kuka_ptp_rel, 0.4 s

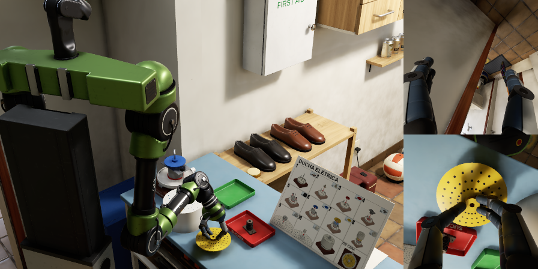R joints 9 -22 115 -40 -91 -94, 310 -325 911, 0 0 -100, 11 99 0, 17, tips 0 -17 145, 12 18 146, -12 17 147. L joints 41 37 76 -30 -114 -46, 532 686 1112, 33 34 -88, -94 6 -33, 126, tips 0 75 145, 12 -74 147, -12 -74 147. Torso joints 771. Base. Camera -994 -765 2129, 82 30 -49, 34 -94 -2

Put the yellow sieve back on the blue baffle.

R: PTP_REL {A1 0.02, A2 -0.10, A3 14.19, A4 -0.32, A5 -6.91, A6 -12.59}
R: GRIP(2.5)
